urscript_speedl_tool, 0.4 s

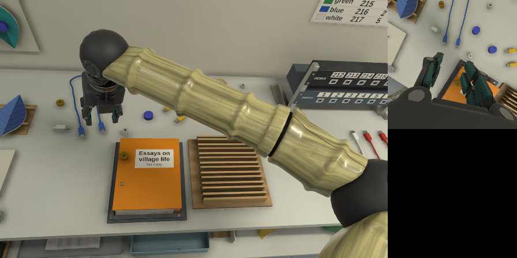R -175 537 435, -23 95 20, 93 15 33, 50. Camera 1522, 9 80 60, 99 -11 0

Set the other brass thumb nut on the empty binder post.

speedl(in_tool([0.173, -0.088, 0.091, 0.23, 0.52, -0.43]), a=5)
rq_move(140)
